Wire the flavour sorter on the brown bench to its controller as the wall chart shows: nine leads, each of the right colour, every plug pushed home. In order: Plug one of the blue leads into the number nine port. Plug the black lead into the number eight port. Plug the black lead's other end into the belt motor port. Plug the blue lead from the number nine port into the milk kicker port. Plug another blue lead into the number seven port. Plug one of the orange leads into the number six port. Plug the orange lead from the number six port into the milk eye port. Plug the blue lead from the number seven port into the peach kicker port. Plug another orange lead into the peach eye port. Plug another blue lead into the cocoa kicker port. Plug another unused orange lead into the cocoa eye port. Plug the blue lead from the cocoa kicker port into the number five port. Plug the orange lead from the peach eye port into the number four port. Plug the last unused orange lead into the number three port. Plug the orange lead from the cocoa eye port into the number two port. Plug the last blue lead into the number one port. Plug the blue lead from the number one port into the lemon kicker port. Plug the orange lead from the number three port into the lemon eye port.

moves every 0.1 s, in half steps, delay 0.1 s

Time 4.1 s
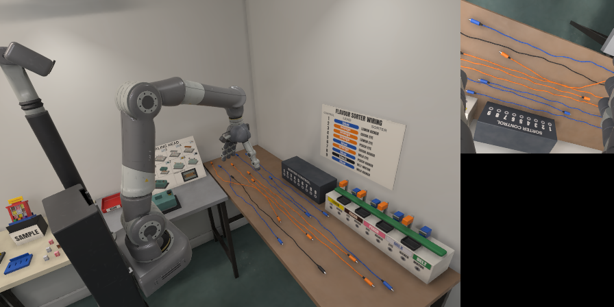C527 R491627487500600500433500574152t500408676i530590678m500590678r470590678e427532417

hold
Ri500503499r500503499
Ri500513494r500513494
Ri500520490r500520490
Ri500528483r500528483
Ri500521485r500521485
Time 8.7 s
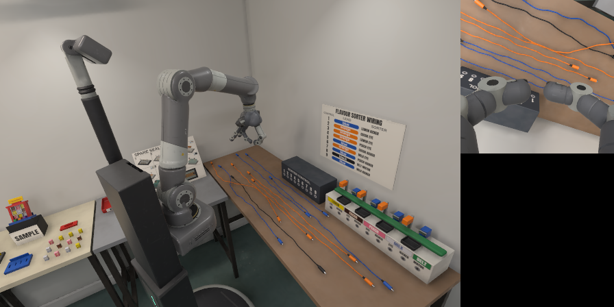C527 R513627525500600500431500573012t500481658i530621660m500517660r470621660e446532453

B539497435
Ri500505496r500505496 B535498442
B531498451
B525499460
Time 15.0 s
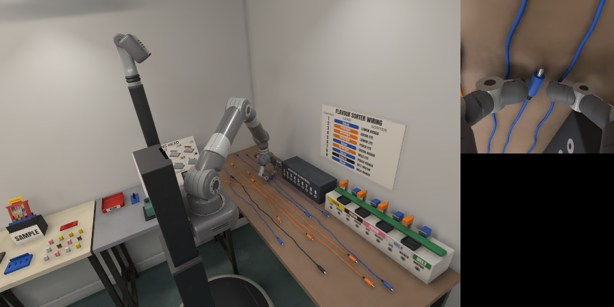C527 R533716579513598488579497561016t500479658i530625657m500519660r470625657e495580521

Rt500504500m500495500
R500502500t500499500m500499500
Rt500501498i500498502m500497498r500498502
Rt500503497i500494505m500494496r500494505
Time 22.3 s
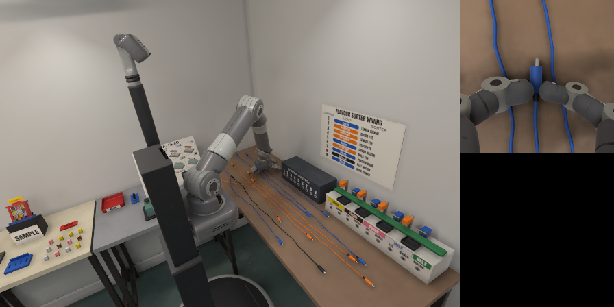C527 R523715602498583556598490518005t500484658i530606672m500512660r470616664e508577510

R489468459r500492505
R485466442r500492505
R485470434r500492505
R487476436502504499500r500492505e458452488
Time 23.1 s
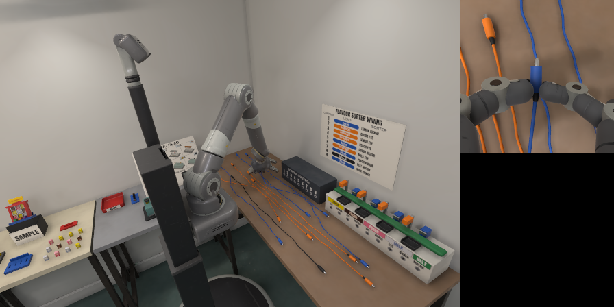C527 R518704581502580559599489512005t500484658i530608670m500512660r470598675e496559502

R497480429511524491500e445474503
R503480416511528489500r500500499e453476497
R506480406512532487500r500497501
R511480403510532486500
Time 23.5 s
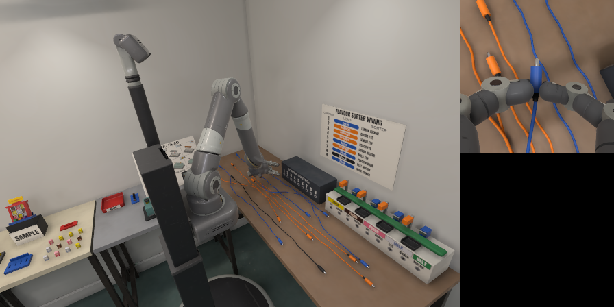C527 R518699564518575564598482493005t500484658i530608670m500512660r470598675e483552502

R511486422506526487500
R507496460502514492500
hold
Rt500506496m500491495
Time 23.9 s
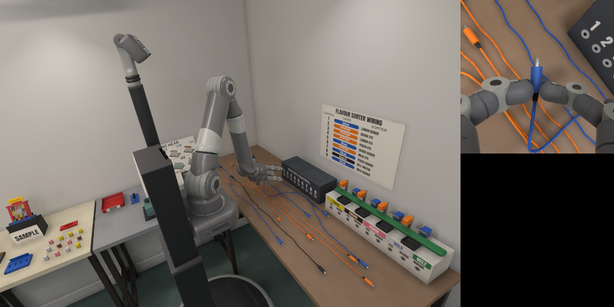C527 R520695548536569563593475475005t500484658i530608670m500512660r470595676e480550501

Rt500504498i500499500m500494497r500499501
Ri500501500m500495498r500501500
Ri500500499r500503499
Ri500498501r500504498
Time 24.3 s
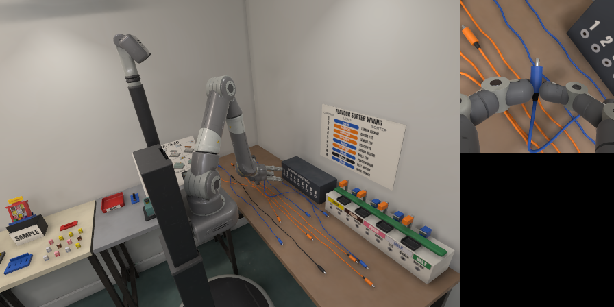C527 R520695548536569563593474474005t500484658i530607671m500512660r470595676e480550502

Ri500496502m500494497e501500511
Ri500495503r500503498
R500502500e509500519
Re514500523
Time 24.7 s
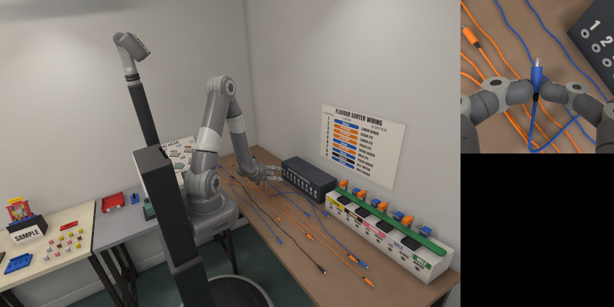C527 R520695548536569563593475474005t500484658i530604672m500512660r470599674e480550503

Re515500527
Re515500527
Re517500530
R500502500e519502530
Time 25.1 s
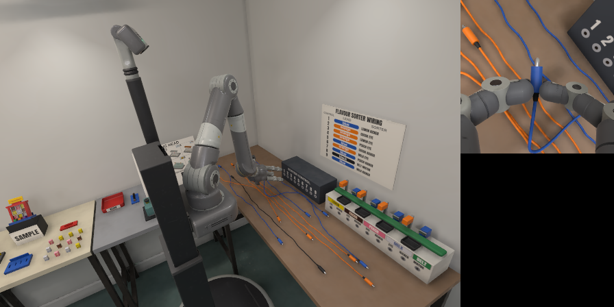C527 R520696548536569563593475475005t500484658i530602673m500512660r470600674e483550509

Re519502528
Re519502528
Re519502528
Re518502526
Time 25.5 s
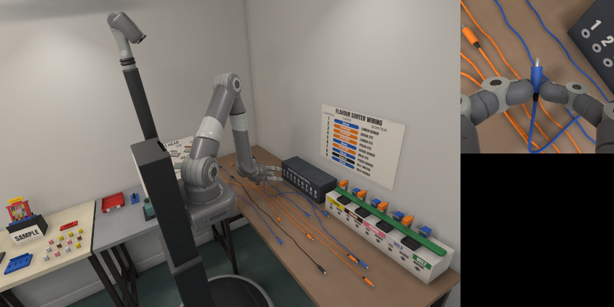C527 R520696548536569563593475474005t500484658i530602673m500512660r470600674e487550515

Re516502523
Re515502521
Re515502519
Re515502519
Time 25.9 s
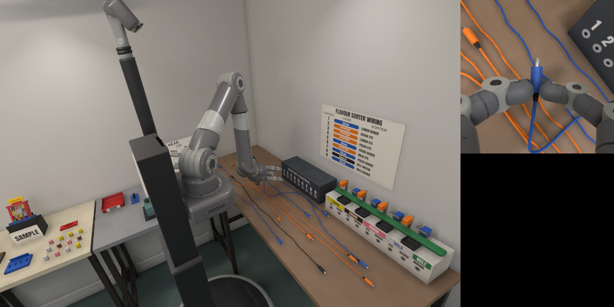C527 R520696548536569563593475475005t500484658i530602673m500512660r470600674e491551520

Re514502518
Re512502516
R500498500e511502513
Re511500513
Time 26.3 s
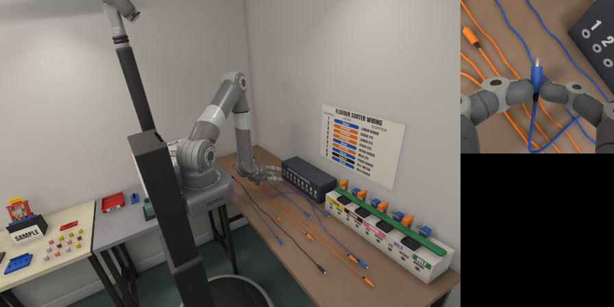C527 R520696548536569563593475475005t500484658i530602673m500512660r470600674e494551524

Re509500513
R499500498e506502510
Re505500505
hold
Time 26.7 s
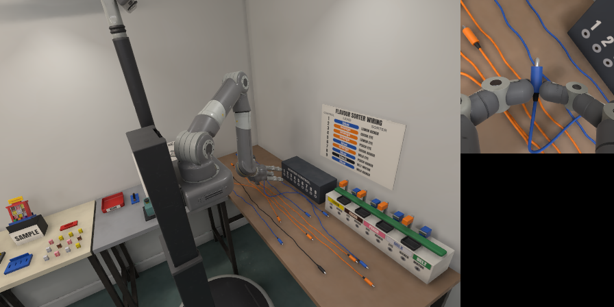C527 R520696548536569563593475475005t500484658i530602673m500512660r470600674e496552527

R500498500
hold
hold
hold
R511494460501514496500
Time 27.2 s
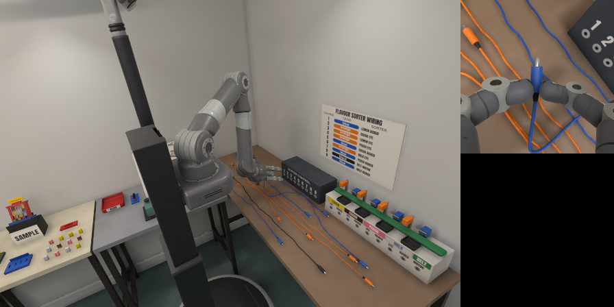C527 R520696548536569563593475474005t500484658i530602673m500512660r470600674e496552527

R525490420503528490500e522524496
R533492405504534487500i500499500m500493496r500499501e528534497
R538498409502536486500i500498501m500492495r500497502e530536498
R545502415499536487500t500505497i500497501m500491495r500496502e531536494
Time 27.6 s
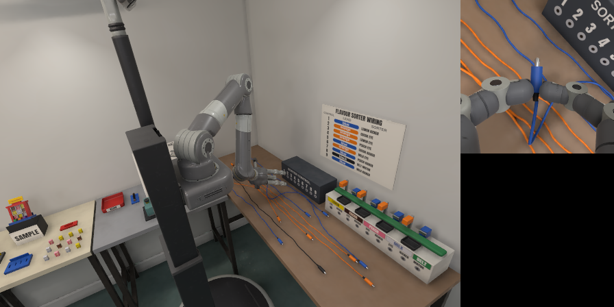C527 R525694534550566557586470459005t500484658i530601674m500512660r470600674e500555526

R549504420497534489500t500506496i500496502m500490494e527532491
R556510426496534491500t500507496i500496502m500489494r500497501e523526492
R560514434494536490500i500496501
R564516443494536492500
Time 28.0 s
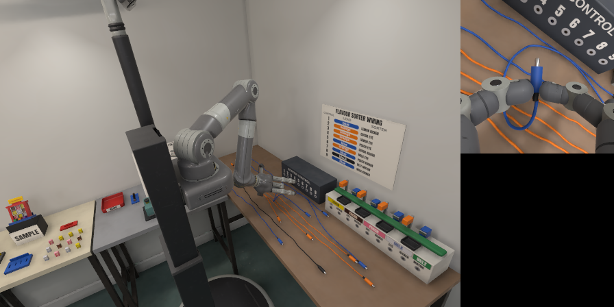C527 R536695516568562540570463439005t500484658i530597675m500512660r470596676e506562524

R566520450493536496500
R570524457492536498500
R571526468492536498500
R566528481494534500500
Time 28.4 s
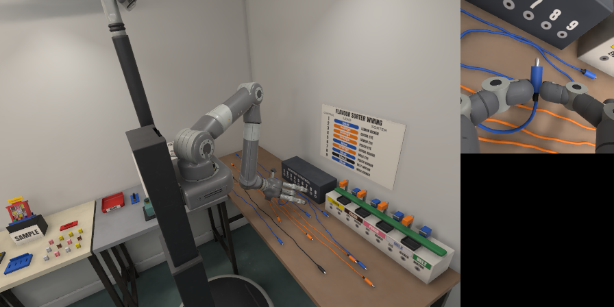C527 R551700504578560517550457425005t500484658i530594676m500512660r470595676e510565522

R561528490493530502500
R552526500493526502500
R540522507495522503500
R521512508
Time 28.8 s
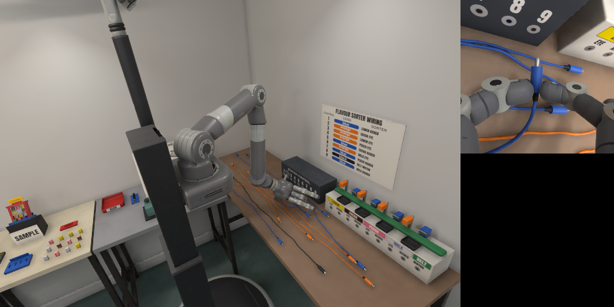C527 R565706501580560496531454417005t500484658i530594676m500512660r470595676e512567521

R505502504499504502500
Rt500506496i500500501m500490494
Rt500504498m500493496r500499501
Rt500503498i500501500m500494497r500501500
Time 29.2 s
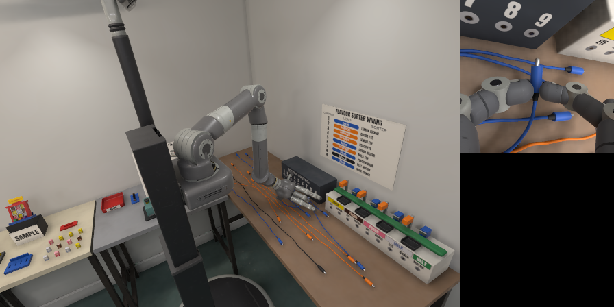C527 R567707502578561491527453416005t500484658i530595676m500512660r470595676e512567521

R496500505504498501500i500503499r500503499
R488496521513498504500i500504498r500504498
R478492535523496506500
R474492541526494509500
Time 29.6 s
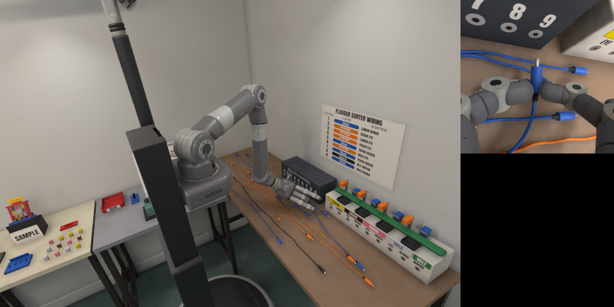C527 R566707504578563495528457414005t500484658i530597675m500512660r470597675e513566520

R476492541528494510500t500504498m500493496
R476494541528496510500i500499500m500492496r500499500
R480496536525496507500t500505497i500498501m500491495r500498501
R484508518513496504500t500506497i500497501m500490495r500497501
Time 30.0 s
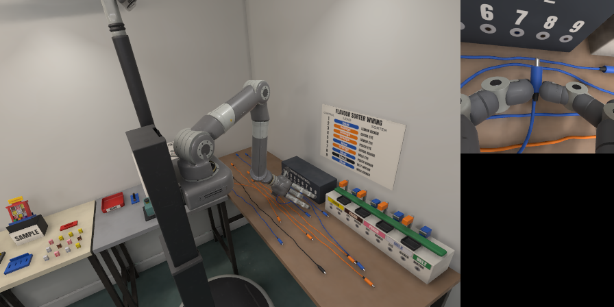C527 R560706514573567511534478408005t500484658i530598675m500512660r470598675e517561515

R489518503
R493522496t500504498i500497501m500493496r500497501
R493520496502500501500i500501500m500494497r500501500
R493520496i500503499r500503499
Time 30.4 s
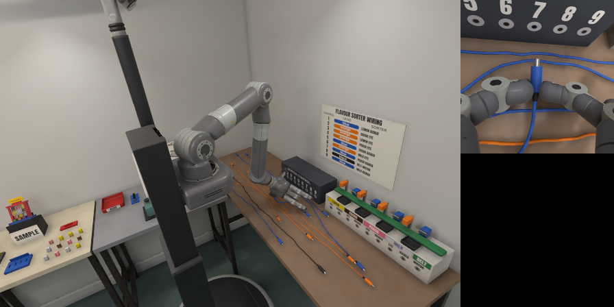C527 R558709516572568516535484408005t500484659i530595676m500512660r470595676e519564514

R493520496i500504499r500504499
R495516496i500503499r500502499
R499514498t500505497i500500499m500493496r500499500
R501512498t500506497i500498501m500492496r500496501
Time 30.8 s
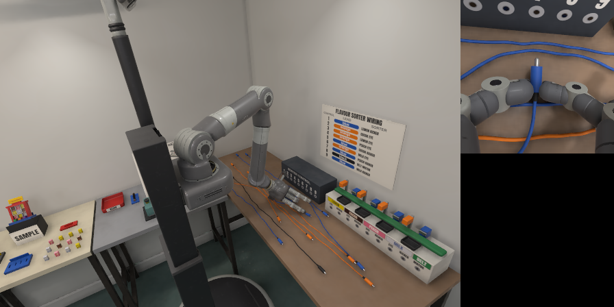C527 R556713515572568516535484408005t500484659i530599675m500512660r470600674e519568515

R499514498i500497501m500491495r500495502
R499516498t500507496m500490494r500494503
R501514498t500508496i500498501m500489494r500495503
Ri500499501
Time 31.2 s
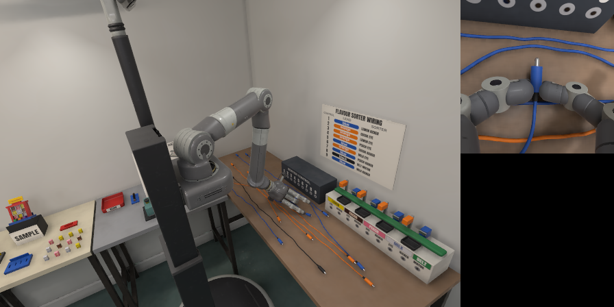C527 R556715515572568514535482408005t500484659i530596675m500512660r470601672e519570516

R501510498r500494503
Ri500499500r500493504
hold
R502500501500500500500
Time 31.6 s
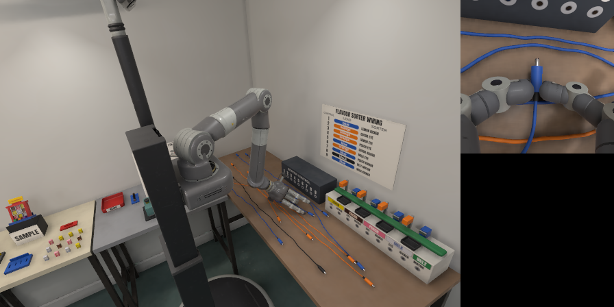C527 R555715515572568514535481408005t500484659i530595676m500512661r470602673e518571516

hold
R502502501
hold
hold
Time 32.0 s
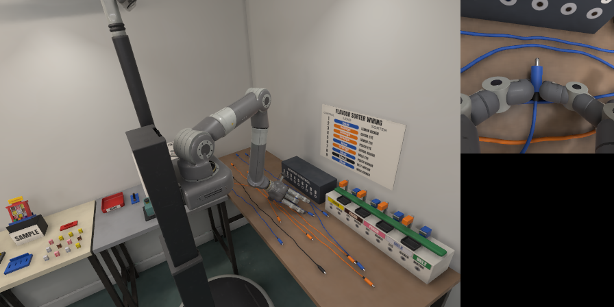C527 R556715515573568513535479409005t500484659i530595676m500512661r470598675e517570517

hold
R500500500500500500500
hold
hold
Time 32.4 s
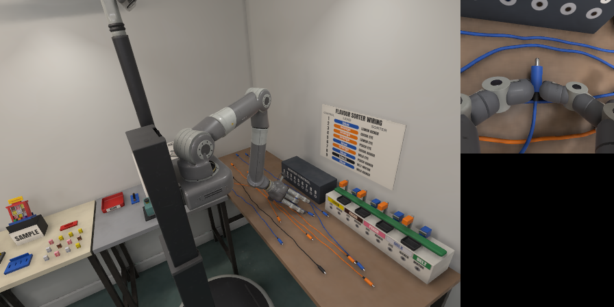C527 R555715515573568512535479409005t500484659i530595676m500512661r470598675e517570517

hold
R500500500500500500500
hold
hold
hold
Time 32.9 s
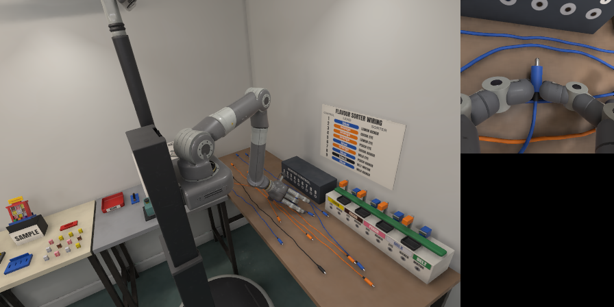C527 R556715515573568512535478409005t500484659i530595676m500512661r470597675e517570517

Rt500506496m500490494
R500504500506500502500t500503499m500496498r500499500
R501508498512500503500t500499500m500501500r500501500
R501510498510500503500t500498500m500502500r500499501
R501510496508500502500t500496500m500504500
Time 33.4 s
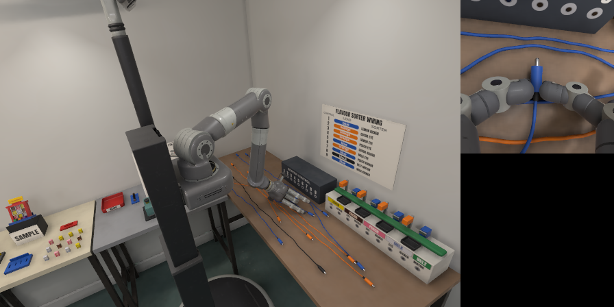C527 R556715515572568514535481408005t500484659i530595676m500513661r470600674e518570516

Rt500495500m500505500
Ri500512494m500505500r500506497
Rt500498499i500517491r500514491
Ri500517490m500501499r500516489
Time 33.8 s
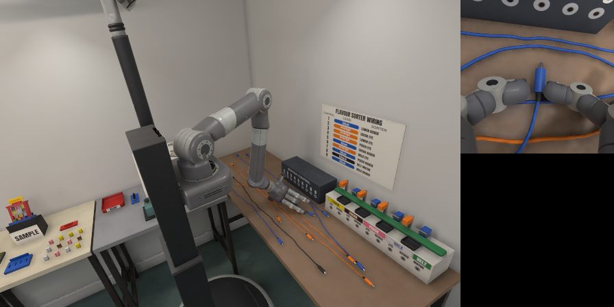C527 R555715516572568514536481409014t500480659i530597675m500517661r470601674e518571516

Ri500516489r500521484
Ri500513490r500517486
R501500498i500510492r500509492
R500496500t500502500i500506495m500499500r500500499
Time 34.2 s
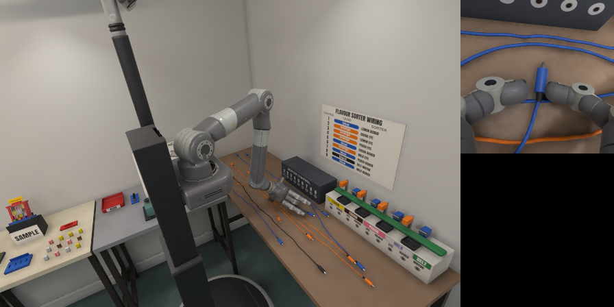C527 R556716515572568516535484408016t500479658i530618662m500518660r470625657e520571515

R493486496i500502499m500497499r500497502
R481476493t500504498i500496504m500494497r500496503
R474470491t500501500i500501500m500499500r500503497
R474468491m500501501r500505496
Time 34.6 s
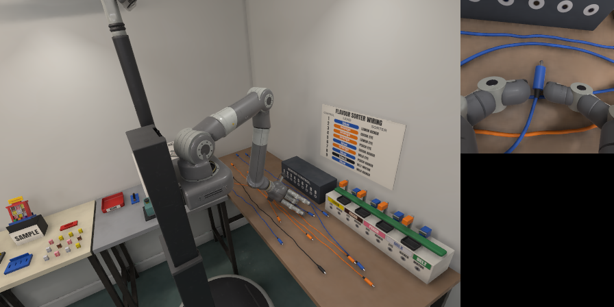C527 R554713514571568516536485408011t500481657i530623658m500516659r470619662e519569515

R476468489t500499501r500505496
R478470490r500505496
R485480496
R494492498
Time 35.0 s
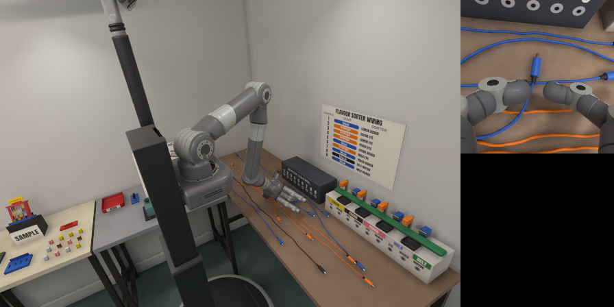C527 R548706512571568516536485408011t500481658i530624658m500516660r470623659e517563515

Rr500502498
hold
hold
Rr500503497
hold
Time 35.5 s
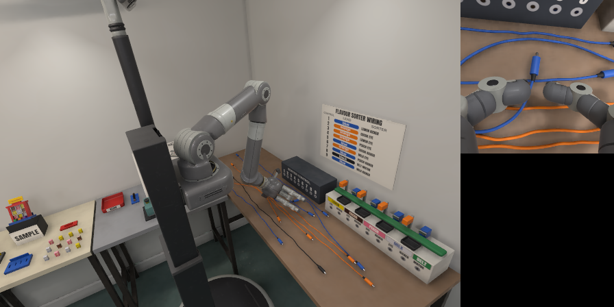C527 R547705512572568516536485408012t500481658i530624658m500516660r470622659e517562515

R501500498
hold
hold
hold
R515516504500514500500
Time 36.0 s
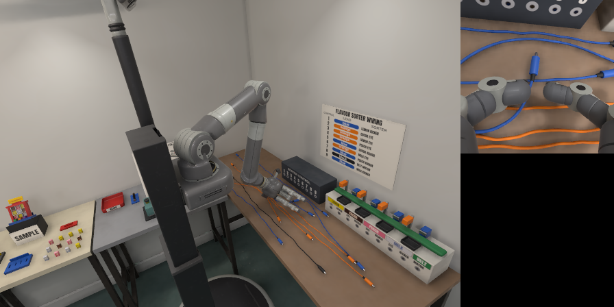C527 R547705511572568516536485408012t500481658i530624658m500516660r470622659e517562515

R531530509501528498500
R534536512501532498500
R532534511500528500500
R521528506500518500500
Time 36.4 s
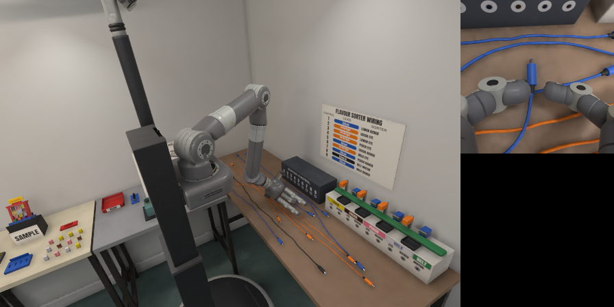C527 R554711513574567503517485403012t500481658i530624658m500516660r470622659e517566517

R510524503t500504500m500496500r500502498
R503516503t500505500
R500510500m500495500
Rt500504500m500495500r500503497
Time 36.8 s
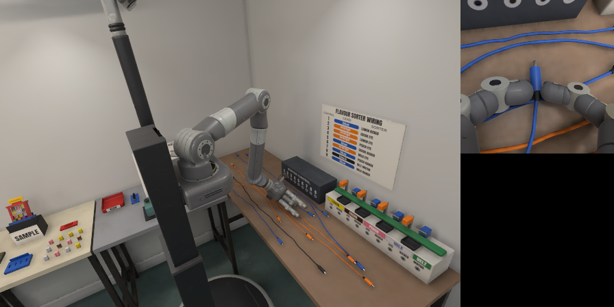C527 R556716514574567498512485402006t500484658i530624658m500513660r470621660e517571518

R500502500t500500499i500501499m500498499
Rt500502497i500498501m500494496r500501499
Rt500505496i500494505m500490494r500497503
Ri500492507m500490494r500493505
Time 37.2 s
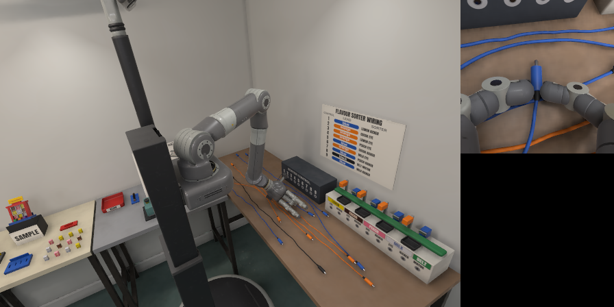C527 R556716514574567499512485402005t500484657i530620661m500513660r470620661e517572518

Rt500506497i500493505m500489494r500492506
Ri500494504r500492506
Ri500495503r500492506
R499500502i500493505
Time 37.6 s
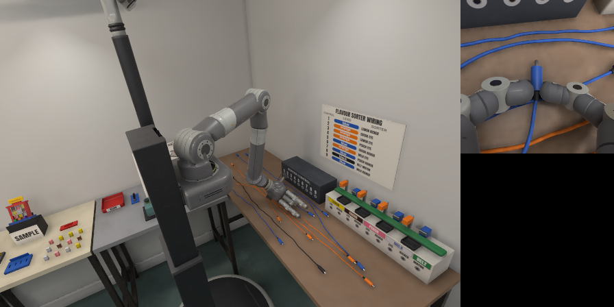C527 R556716513574567498512484402005t500484658i530611668m500513660r470617664e517572518

R499492502i500492505r500492506
R502482501i500495503
R502468499500498500500t500507497i500500499r500492505
R502458494494496498500i500499500r500496502
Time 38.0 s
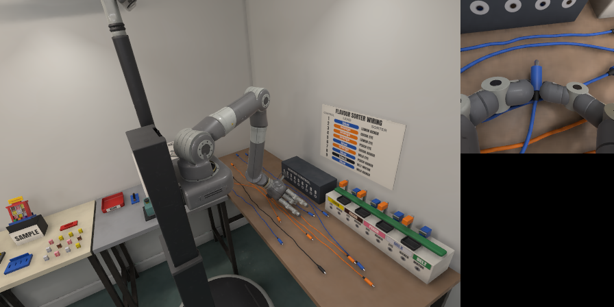C527 R556713514574567498512484402005t500484658i530603673m500513660r470610669e516569518

R504448487488494497500i500497502r500497502
R509448476480490497500t500507496i500494503r500495503
R518460459476488497500
R527480449476488495500i500498501r500498501
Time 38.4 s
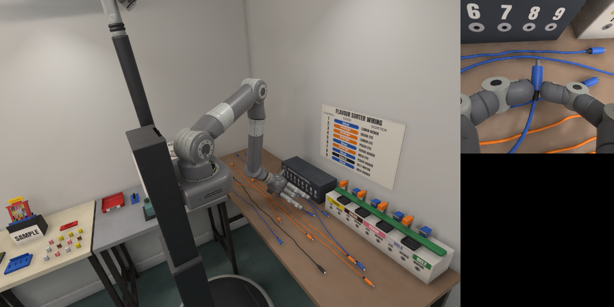C527 R557702509576565496518473405005t500484658i530599675m500513660r470604672e514560517

R533506457478488496500i500498501r500499501
R533528472480488497500
R532532490482490497500
R527528501486494498500r500503498
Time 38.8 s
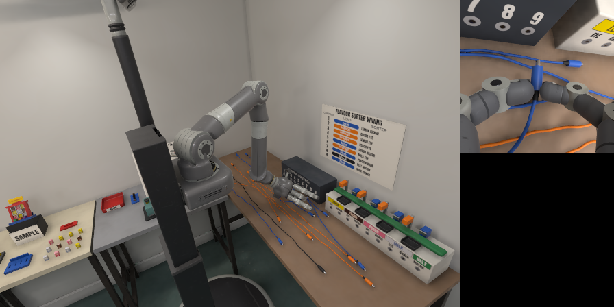C527 R564705501578563493526458413005t500484658i530597676m500513660r470603674e515562517

R516516502492496498500
hold
R500500500500500500500i500499500r500500499
hold
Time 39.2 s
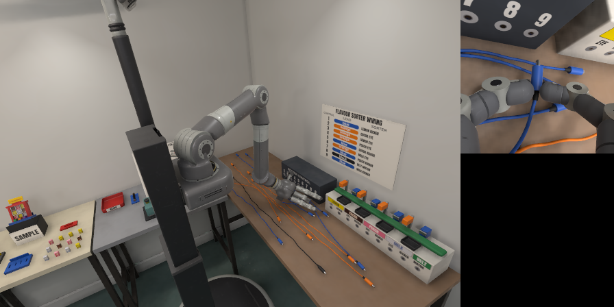C527 R567708502579561492528453416005t500484658i530597676m500513660r470605672e515567519

Ri500499500r500497502
Ri500499500r500494503
hold
R503498503r500498501
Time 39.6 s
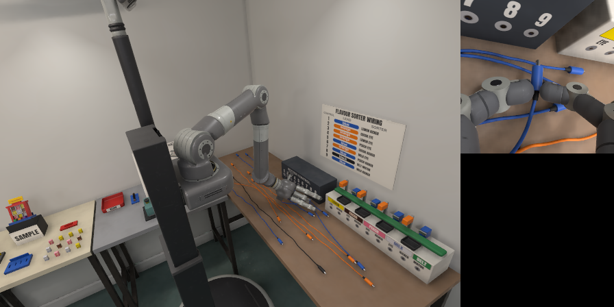C527 R567708502578561491527453416005t500484658i530595676m500513660r470600674e515567518

R510498507499498502500r500497501
R516500511
R519500514499498502500
R519500514499498504500r500498501
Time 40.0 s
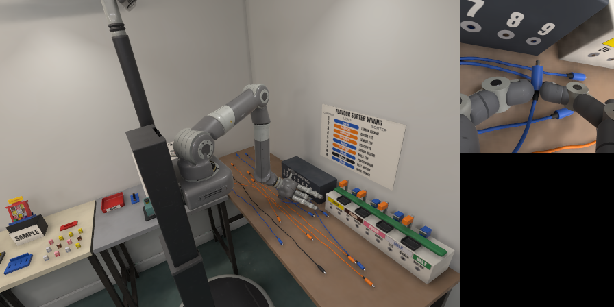C527 R570708504578562492529453417005t500484658i530595676m500513660r470596676e515566518

R519498514499498504500
R516498511499498502500
R510498507
R509500505
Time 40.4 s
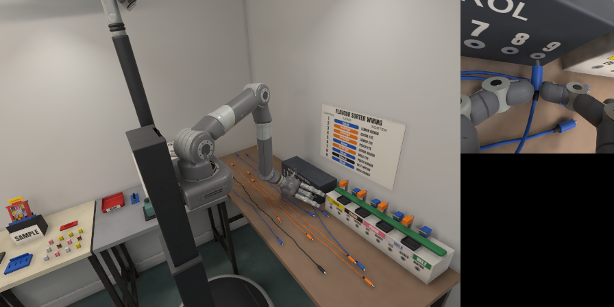C527 R574707506577564493531453417005t500484658i530595676m500513660r470595676e516565517

R507500504
R506500502502496494500
R504500499507490483500
R503502497509486476500
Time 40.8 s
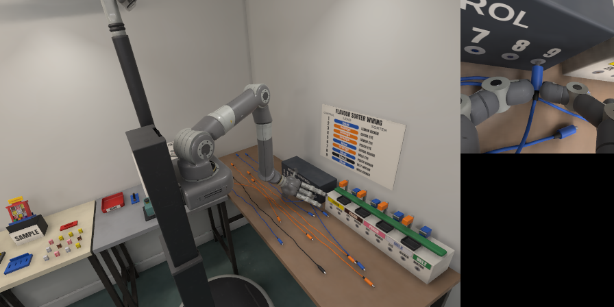C527 R575707507579561495531453417005t500484658i530595676m500513660r470595676e516566517

R501504496509486474500e501564511
R501502496512486472500
R502502494512484472500
R503502497508486477500
